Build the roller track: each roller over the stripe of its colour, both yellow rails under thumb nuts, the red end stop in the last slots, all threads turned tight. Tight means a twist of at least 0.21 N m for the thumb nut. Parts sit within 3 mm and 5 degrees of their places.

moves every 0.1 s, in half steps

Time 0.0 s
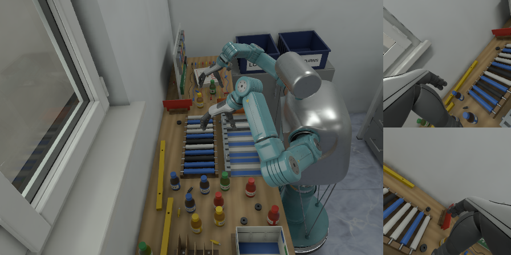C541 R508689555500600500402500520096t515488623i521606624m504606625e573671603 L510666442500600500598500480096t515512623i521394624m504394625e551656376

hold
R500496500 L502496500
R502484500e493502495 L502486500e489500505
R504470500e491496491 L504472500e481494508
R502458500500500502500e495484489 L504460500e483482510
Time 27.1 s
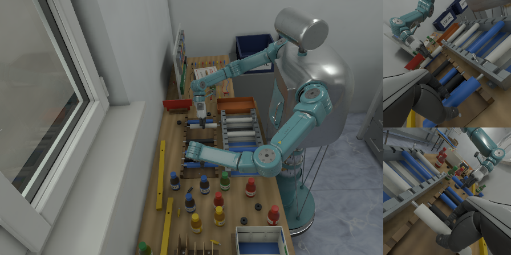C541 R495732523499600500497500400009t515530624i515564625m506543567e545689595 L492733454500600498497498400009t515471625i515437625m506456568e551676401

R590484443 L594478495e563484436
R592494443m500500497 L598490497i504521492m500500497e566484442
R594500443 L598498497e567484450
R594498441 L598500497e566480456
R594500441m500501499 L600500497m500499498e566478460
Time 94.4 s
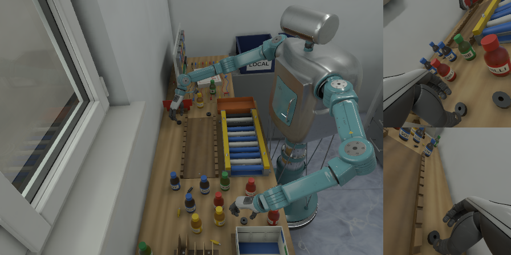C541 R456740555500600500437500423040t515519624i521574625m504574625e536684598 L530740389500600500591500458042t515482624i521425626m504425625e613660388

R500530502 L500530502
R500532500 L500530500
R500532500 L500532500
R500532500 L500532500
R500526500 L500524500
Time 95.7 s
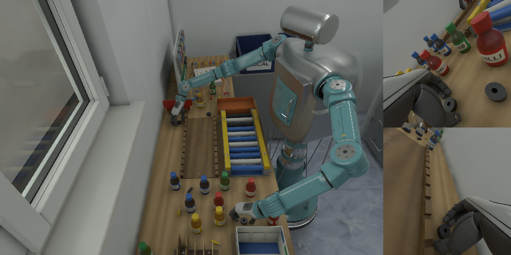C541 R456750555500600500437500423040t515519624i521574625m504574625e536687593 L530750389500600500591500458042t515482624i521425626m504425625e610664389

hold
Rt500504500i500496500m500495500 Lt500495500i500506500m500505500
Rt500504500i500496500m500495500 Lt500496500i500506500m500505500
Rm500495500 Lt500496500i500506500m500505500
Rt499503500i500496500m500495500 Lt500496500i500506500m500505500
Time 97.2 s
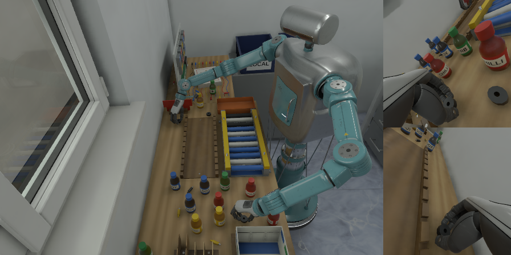C541 R455747555500600500437500423023t515527624i521565625m504564625e536686595 L530746389500600500591500458020t515472624i522438625m504435625e611661388

R512414499502490500500t500509498i500494499m500495499 L497402523500510500500
R525412493500482500500i500495499m500496499 L497402541500514500500
R547424489500478500500 L493416563500516500500
R566442482500476500500t501511497i499494498m500495498 L489436584500518500500
R584466478500476498500t501513497i500493498 L487458598502518498500
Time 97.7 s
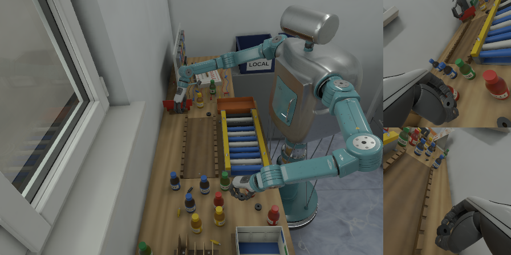C541 R463726553499600502448501415022t515527624i521565625m504563625e537681608 L528723400499600500586500448020t515472624i522438625m504435625e616654387

R594486475498476498500 L486478608502516498500e468486506
R598498475498476498500m501495498 L486490610500516500500e464486506
R598502475500476498500i499492498e527508541 L486496610500518502500e457490509
R598504475500476498500 L486500610502518500500e447494514
R598500475500476498500 L487500612502518500500e442492519
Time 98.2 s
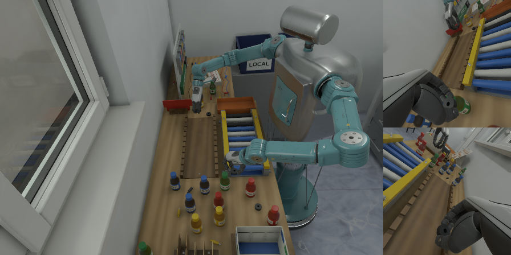C541 R490723546499600501470501405022t515527624i521565625m504563625e545683620 L524718432500600500575500434020t515472624i522438625m504435625e605651390

R600504475500476498500 L489504612500518500500e436494523
R596502475500476498500 L486504610500516500500e433494528
R594506475500476498500 L486512608502516500500e431498532
R590506478500478498500 L488520604502516500500e430502538
R574510482500482498500 L489526584500514502500
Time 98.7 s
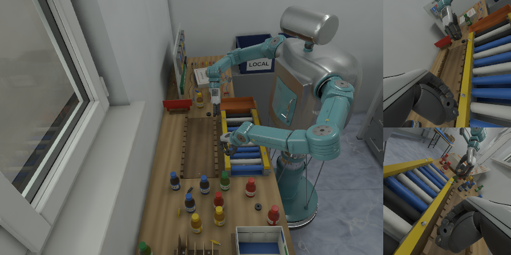C541 R516724539499600501491501400022t515527624i521565625m504563625e550685625 L521721461500600500564500423020t515472624i522438625m504435625e587650398

R549512486500488498500 L495530549
R527510493 L498526520
R510504497 L499512506
hold
hold
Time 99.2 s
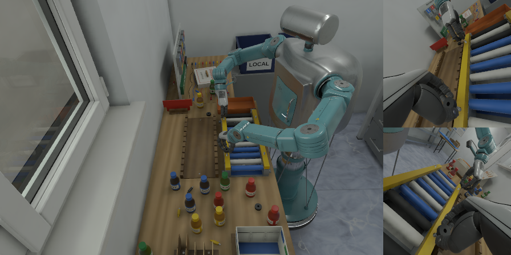C541 R523726537500600501496501400022t515527624i521565625m504563625e551686625 L520726468500600500562500421020t515472624i522438625m504435625e582652401

hold
R500504498498498500500 L502506498502500500500
R500510500496498500500 L502514500t502486496
R500516500 L502518500
R500518500 L500518502
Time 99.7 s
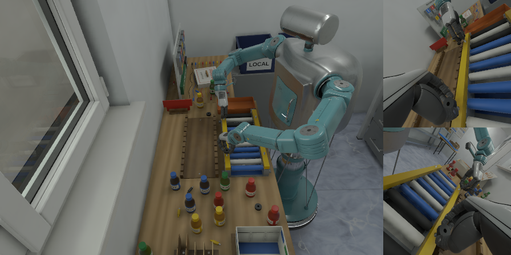C541 R523728537500600500497500400022t515527624i521565625m504563625e552687626 L521728468500600501562501421020t515472624i522438625m504435625e582653401

R500516500 L500516500500502502500
R500514500 L500514500
R502510500 L500512500500500500500
R500508500 L500512500
hold
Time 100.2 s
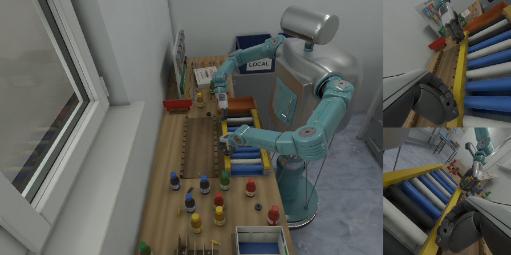C541 R523731537500600499497499400022t515527624i521565625m504563625e553688625 L521731468499600501561501421020t516472624i522438625m504436625e581655402

R500502500
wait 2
R500500500t500506499i500496499m500497499 Lt501493499i499504499m500502500
R500498500t500501500i500500501m500499500 Lt500499500i500500501m500501500
Rt500499500i500501500m500501500 Lt500501500i500499500m500499500
R504500496t500499500i500502500m500502500 L494500499t500501500i500498500m500498500
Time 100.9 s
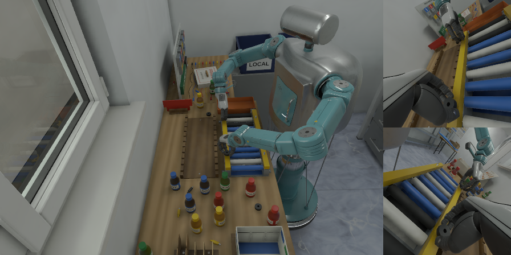C541 R523731537500600500497500400025t515525625i521566626m504565626e553688625 L521731468499600501561501421023t516474625i522437626m504435625e581655402

R522500477t500498499i500502499m500502499 L464500500t500501499i500498499m500497499
R539500467t500498500i500503500m500503500 L441500497498500498500t500502500i500497500m500497500
R540500512t502499500i500504500m500506500 L472498465t498500499i500493500m500495500e500500500
R525498564t501500500 L523498439t499498499e545496467
R490498551t500501500i500502500 L551496474t499499500e545492467
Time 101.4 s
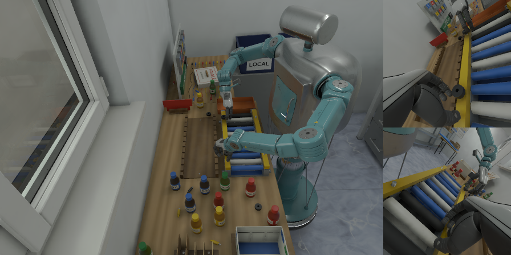C541 R530731542500600500497500400035t515521624i521570625m504572626e557687630 L518731460500600500562500421034t515479624i522430626m503429625e582656401

R449500508t500501500 L552498530e513488490
R420502503 L560504552i501501499e506488495
R419502515m499494499 L568504549i501509499e507492495
R455500477m499496499 L522504552i500509499m502506499
R494500430i499491499m500499500 L460504555i500502500m502510499
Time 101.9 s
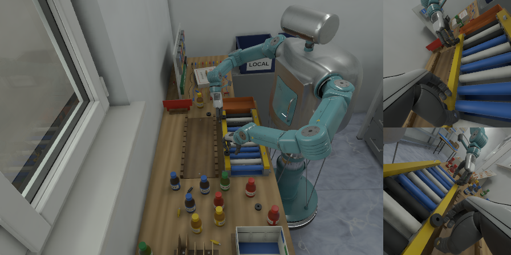C541 R517731538500600499497499400034t515522625i521572625m504571625e552687625 L526731472500600500562500421034t515478624i521430625m504428625e583654400

R522502445i500498500 L440504519m501503500
R543502491 L455502475
R560500499i500501500 L458498465i500499500m500499500
R563500491 L450498465
R547500523t509508500 L475498442t490495499
